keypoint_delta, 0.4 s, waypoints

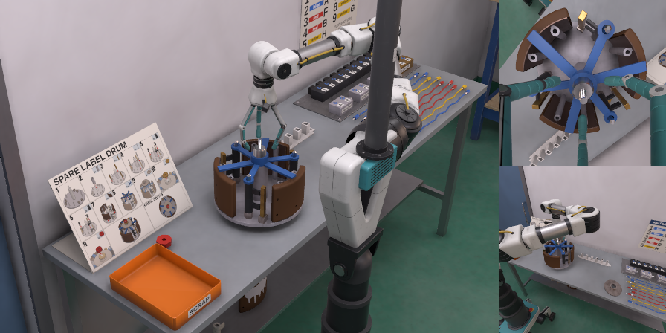R 42 1217 1933, -3 100 0, -91 -3 42, 77, tips 0 -45 199, 39 22 199, -39 22 199. Base. Camera 1463, 0 56 83, 100 -1 0

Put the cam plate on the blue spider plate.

R549454541505500498497500502t500499500i502501500m498501500 B500500500
